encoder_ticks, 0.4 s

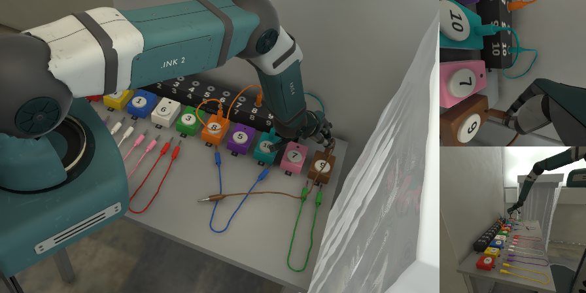R joints -1 90 66 -31 -59, 757 -14 815, 49 -51 -71, 72 69 0, 0, tips 15 38 124, 16 55 126, 6 44 70. Torso joints 831. Base. Camera -12 -411 1653, 46 48 -75, 79 -60 9
2042,3067,2797,1696,1381,0,15,38,124,16,55,126,6,44,70,831,0,0,2048

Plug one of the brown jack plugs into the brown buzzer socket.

2043,3098,2762,1701,1380,0,16,52,119,18,42,120,7,44,66,831,0,0,2048
